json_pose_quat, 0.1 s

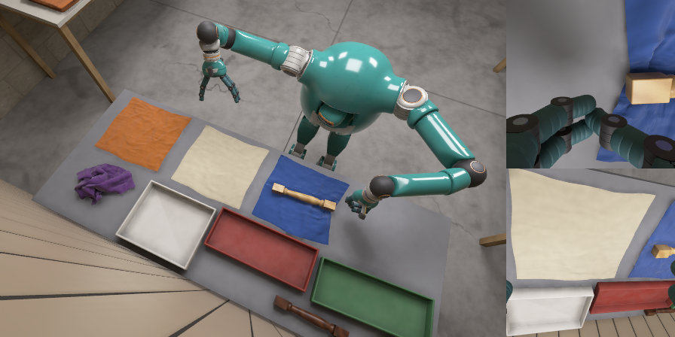R 340 -452 285, 35 27 -90, -25 95 18, 126, tips 0 -75 146, 12 74 147, -12 74 147. L 480 197 108, -1 -1 -100, -1 -100 1, 0, tips 0 4 145, 12 -4 146, -12 -5 146. Base. Camera 922 -72 1116, -39 -15 -91, -40 92 2
{"right": {"position": [0.340, -0.452, 0.285], "rotation": [0.193, -0.108, 0.968, 0.116], "gripper": 0.126, "thumb": [0.000, -0.075, 0.146], "index": [0.012, 0.074, 0.147], "middle": [-0.012, 0.074, 0.147]}, "left": {"position": [0.480, 0.197, 0.108], "rotation": [0.005, 1.000, -0.007, -0.004], "gripper": 0.000, "thumb": [0.000, 0.004, 0.145], "index": [0.012, -0.004, 0.146], "middle": [-0.012, -0.005, 0.146]}, "base": [0.000, 0.000, 0.000]}

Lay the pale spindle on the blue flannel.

{"right": {"position": [0.351, -0.444, 0.283], "rotation": [0.230, -0.145, 0.951, 0.146]}, "left": {"position": [0.480, 0.197, 0.109], "rotation": [0.005, 1.000, -0.007, -0.003], "thumb": [0.000, 0.002, 0.144], "index": [0.012, -0.001, 0.145], "middle": [-0.012, -0.003, 0.146]}}
